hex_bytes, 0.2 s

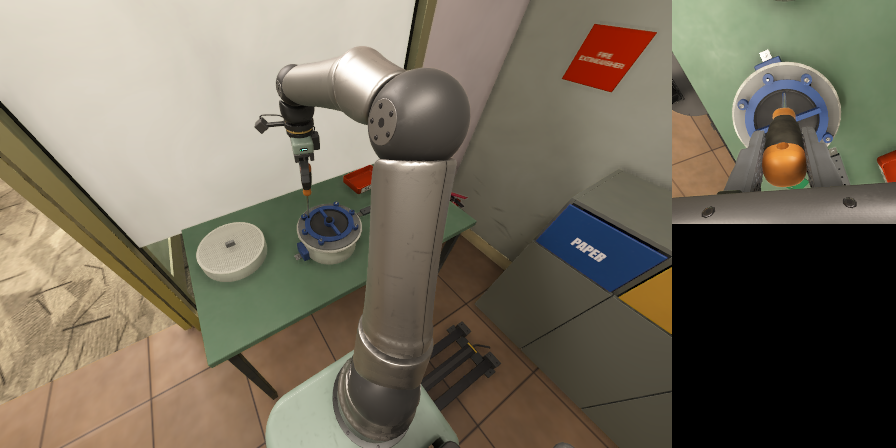R -87 403 566, 0 100 0, -22 0 97, 31. Base. Camera 723, 0 73 68, 100 0 0

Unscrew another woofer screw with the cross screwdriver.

88093E7F78027F9D7FCEB800800800
